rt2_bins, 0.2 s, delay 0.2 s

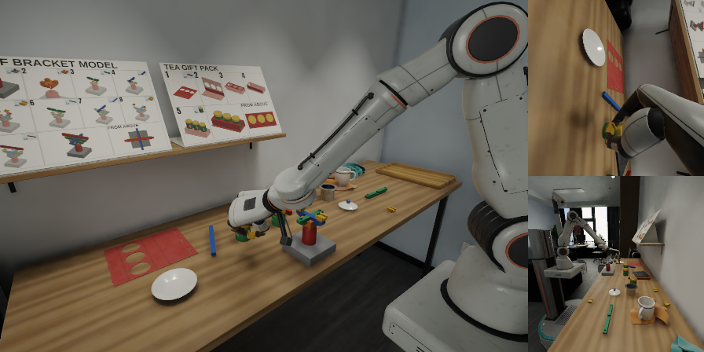R 591 274 88, 46 -39 -80, 66 75 2, 10, tips 21 43 177, 22 85 178, 9 63 89, -14 60 80, -31 59 72. Base. Camera -29 634 536, 78 -52 -34, -56 -83 -1

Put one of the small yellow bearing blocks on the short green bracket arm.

0 115 111 153 128 128 103 255 128 128 128 128 128 128 128 128 128 128 128 128 128 128 128 128 128 128
